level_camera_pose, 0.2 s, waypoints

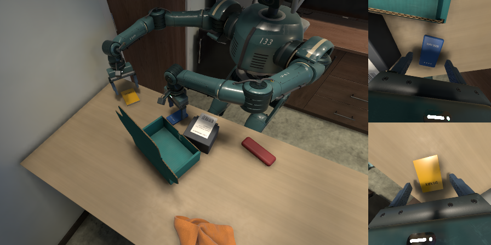R -296 675 704, 8 99 -13, -88 1 -48, 96. L -40 677 561, 1 100 0, -61 1 79, 82. Base. Camera 734, -1 81 59, 100 1 0
R426669426508599487412501452096 L490669390501600500439501579082 B500500500

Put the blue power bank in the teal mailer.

L491677391501600500440501580070
